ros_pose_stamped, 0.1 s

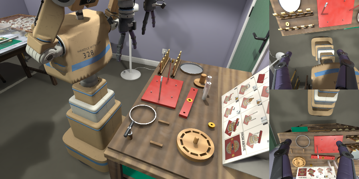R 393 -116 1093, 0 0 -100, 0 100 0, 126, tips 0 -74 146, 0 74 147. L 371 175 1115, 0 0 -100, 0 -100 0, 126, tips 0 75 146, 0 -74 147. Base. Camera 728 -698 1394, -36 71 -61, 89 46 0
right_pose: {position: {x: 0.3931, y: -0.1163, z: 1.0928}, orientation: {x: 0.000, y: -1.000, z: 0.001, w: 0.001}}
right_gripper: {position: 0.1261}
right_thumb: {thumb_x: 0.0000, thumb_y: -0.0744, thumb_z: 0.1461}
right_index: {index_x: 0.0000, index_y: 0.0736, index_z: 0.1467}
left_pose: {position: {x: 0.3712, y: 0.1750, z: 1.1153}, orientation: {x: 1.000, y: 0.001, z: -0.001, w: 0.000}}
left_gripper: {position: 0.1261}
left_thumb: {thumb_x: 0.0000, thumb_y: 0.0746, thumb_z: 0.1460}
left_index: {index_x: 0.0000, index_y: -0.0740, index_z: 0.1465}
base: {forward: 0.0000, left: 0.0000, turn_left: 0.000}

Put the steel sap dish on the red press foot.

right_pose: {position: {x: 0.3934, y: -0.1179, z: 1.0926}, orientation: {x: 0.000, y: -1.000, z: 0.001, w: 0.001}}
left_pose: {position: {x: 0.3715, y: 0.1733, z: 1.1155}, orientation: {x: 1.000, y: 0.001, z: -0.001, w: 0.000}}
base: {forward: 0.0386, left: -0.0451, turn_left: 0.028}
